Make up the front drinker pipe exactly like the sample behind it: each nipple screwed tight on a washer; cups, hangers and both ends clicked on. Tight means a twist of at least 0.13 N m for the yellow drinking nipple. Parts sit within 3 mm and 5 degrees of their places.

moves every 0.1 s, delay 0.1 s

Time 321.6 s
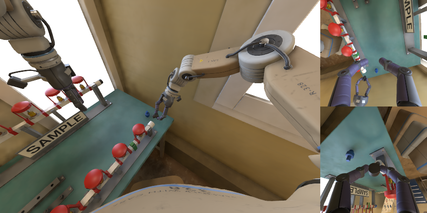C549 R495619340455587479543500409021t500482644i500520645e561529313 L430568314500600500439500579025t500521646i500479646e399488268

R504513511520461518500e499526502
R500514503515473513500
R496513495509484508500
R495509492
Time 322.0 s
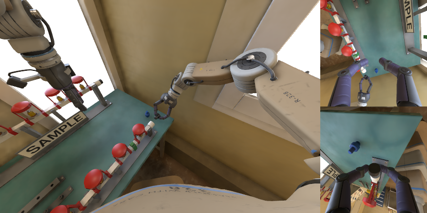C549 R495626343448582476577532444021t500482644i500520645e561540314 L430568314500600500439500579025t500521646i500479646e399488268

R497504494502498501500
hold
hold
hold
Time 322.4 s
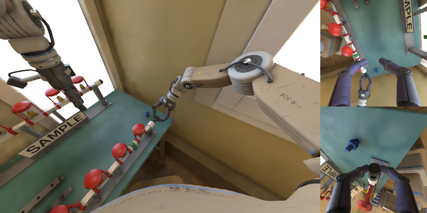C549 R494627342448582476577534446021t500482644i500520645e561540314 L430568314500600500439500579025t500521646i500479646e399488268

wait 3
R497499494
R494499489
R493499488
R494499489
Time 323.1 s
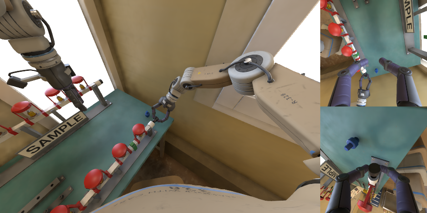C549 R492628339448582476577534446021t500482644i500520645e561540314 L430568314500600500439500579025t500521646i500479646e399488268

R496498492t500537477i500446458
R498498495
hold
hold
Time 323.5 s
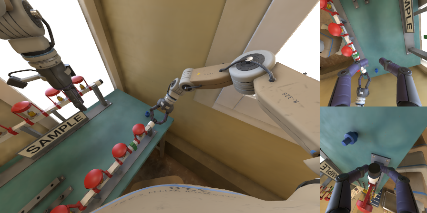C549 R491628337448582476577534446021t500482644i500520645e561539314 L430568314500600500439500579025t500521646i500479646e399488268

hold
R500499497
R498499495
R497498493
R497498493
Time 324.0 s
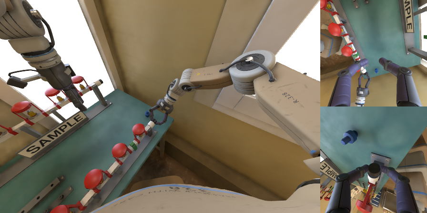C549 R490628336448582476577534446021t500482644i500520645e561539314 L430568314500600500439500579025t500521646i500479646e399488268

R497498493
R496499492
R495499490
R494498488
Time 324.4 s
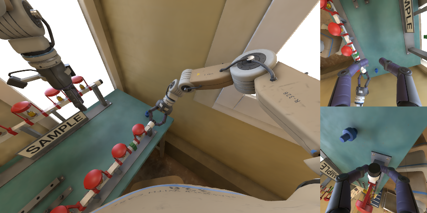C549 R489628335448582477577534446021t500482644i500520645e561539314 L430568314500600500439500579025t500521646i500479646e399488268

R492499486
R491499484t500538475i500447459
R490498483
R489499482498498501500
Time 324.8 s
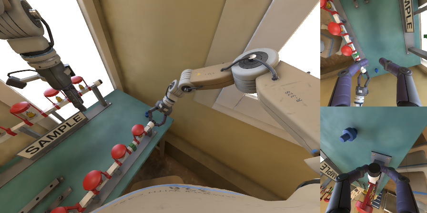C549 R488628333448582478576534445021t500482644i500520645e561538313 L430568313500600500439500579025t500521646i500479646e398488267

hold
hold
R495498490t500521490i500468485 L503505501502490497500t500512500i500488501
R499498496t500501500i500499501 L508512506504479493500t500514500i500486501
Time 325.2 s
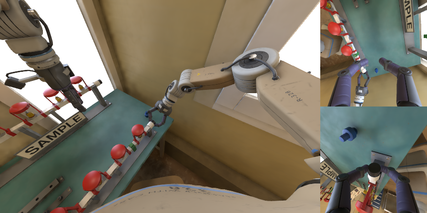C549 R488628333448582478577534445021t500482644i500520645e561538312 L430568313500600500438500578026t500522646i500479646e397489266

R500498499t500498500i500502500 L514520511505467487500
R502498501t500497500i500503500 L518525516506458483500i500494500
R507498508500500500500t500491500i500507500 L522528520504453479500t500502500
R514496514t500489501i500508500 L524530522502451477500e477538509
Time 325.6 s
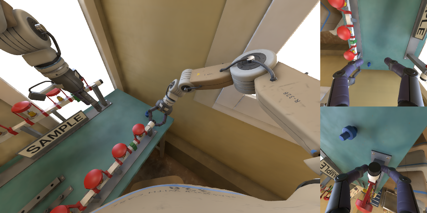C549 R489627335447582476577534446029t500479644i500524646e562539314 L437577320516598511408510539052t500535646i500466647e388501273

R521486512501501496500 L524530522499452474500
R526474505502501493500t500496501i500503501 L524528520496454473500
R531463498504501490500e518465498 L523529519493455470500
R533457493504501489500 L523529519492458469500
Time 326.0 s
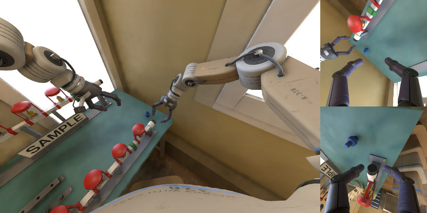C549 R498621339453585479579530446046t500469646i500531646e568529313 L448589330538589526414544474053t500536646i500465647e381518275

R535452491504501488500 L523530520489459467500
R535452491504501487500 L523529520487461466500e493550502
R536452491504501486500 L524530521484462464500e499552502
R536453491504502487500 L524530521483465462500e502555499
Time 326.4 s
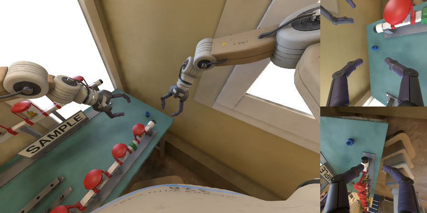C549 R513602336467593486582520446046t500469646i500531647e575510308 L458602339557573539470562427053t500536646i500465647e378538276

R535454492503502487500 L523531520481469461500
R536452492504502487500e503466481 L523531520479471460500
R534454491504501487500e502470480 L522529519479475462500
R534455491504501487500 L520527517481479464500
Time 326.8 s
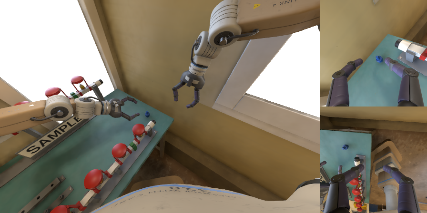C549 R528583334484598493582509444045t500469646i500531647e580496299 L468614348571551548535534413053t500536646i500465647e382561275

R528462492503501489500 L515524512486486473500
R522470494502501491500 L510522507491492482500
R514481496501501494500 L506517503496496491500
R507490498 L503513501499498497500
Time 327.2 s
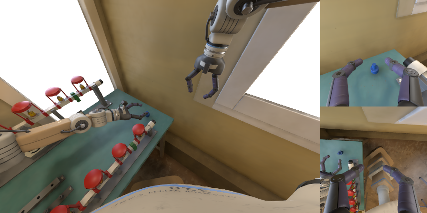C549 R538569331497600497582500443045t500469646i500531647e579487292 L473624353577535553556501417053t500536646i500465647e390575273

L501507500
L501503499500500500500
R500499498
R500499498501500500500
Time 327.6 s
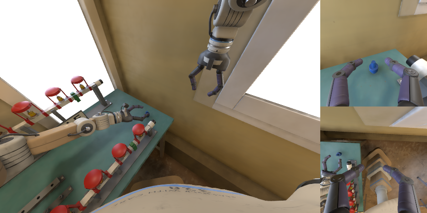C549 R540568331499600497582499443045t500469646i500531647e579486292 L474627353577535553557500418053t500536646i500465647e391576273

hold
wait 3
L500498499
L501497499
hold
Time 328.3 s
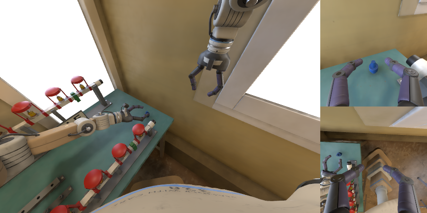C549 R539568331499600498582500443045t500469646i500531647e579486292 L474627353577535553557500418053t500536646i500465647e391576273

hold
hold
L502506502
L504513504
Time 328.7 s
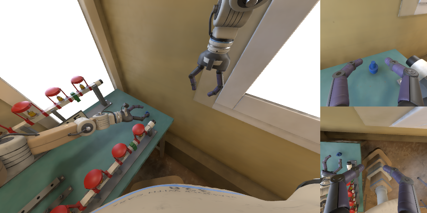C549 R540568331499600498582500443045t500469646i500531647e579486292 L474628354577534553557500418053t500536646i500465647e392577274

R501500499 L505517504
L505517502500499500500
L504517501
L503514501
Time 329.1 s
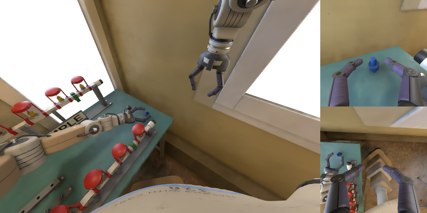C549 R540568331499600498582500443045t500469646i500531647e579486292 L476636355577534554557500418053t500536646i500465647e399581274

L502509500
L502504499
L500501499
L500499499
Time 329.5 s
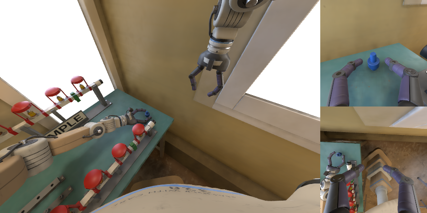C549 R540568331499600498582500443045t500469646i500531647e579486292 L477639356577534554557500418053t500536646i500465647e401582274

hold
hold
L499498499t500495500i500506500
L498498499501500500500
Lt500495500
